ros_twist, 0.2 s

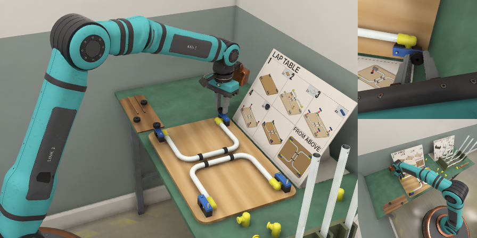R 841 200 761, 0 0 -100, -32 95 0, 24. Camera 138 -903 1546, 36 76 -54, 90 -44 -1

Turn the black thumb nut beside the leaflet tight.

twist: {linear: {x: 0.000, y: 0.000, z: 0.000}, angular: {x: -0.01, y: -0.01, z: 0.54}}
gripper: {position: 0.034}
